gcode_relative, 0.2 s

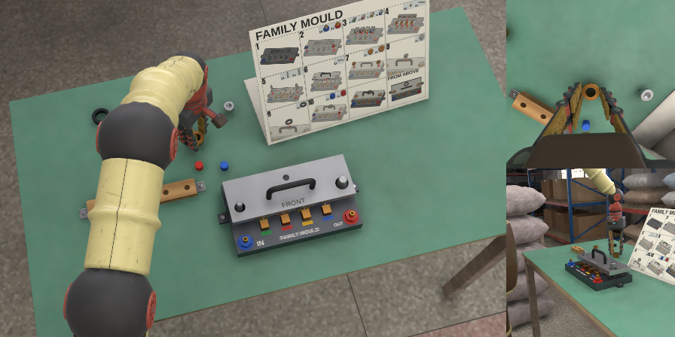R 558 -438 38, 1 0 -100, 35 -94 0, 35. Base. Camera -99 -149 1433, 33 -23 -91, -56 -83 1

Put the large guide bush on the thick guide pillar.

G91 G1 X-0.5 Y-0.6 Z18.5 A0.0 B0.0 C0.0 S25.4
